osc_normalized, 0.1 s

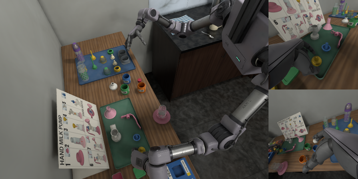R 552 -277 1073, -13 81 -57, 98 2 -19, 96, tips 15 -12 123, 26 105 124, 5 106 125, -16 106 122, -40 102 103. L 592 340 851, -20 -46 -87, -95 30 6, 31, tips 15 -15 124, 23 -78 126, 5 -44 74, -11 -40 66, -27 -38 59. Base. Camera 593 592 1733, 0 -61 -79, -99 8 -7

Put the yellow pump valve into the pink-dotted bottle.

[0.000, 0.000, 0.000, 0.000, 0.000, 0.000, -1.00, 0.000, 0.000, 0.000, 0.000, 0.000, 0.000, 0.000, 0.000, 0.000, 0.000, 0.000, 0.000, 0.000, 0.000, 0.000, -0.001, -0.003, -0.008, 0.000, 0.000, 0.000, 0.36, 0.000, 0.000, 0.000, 0.000, 0.000, 0.000, 0.000, 0.000, 0.000, 0.000, 0.000, 0.000, 0.000, 0.000, 0.000, 0.000, 0.000, 0.000]
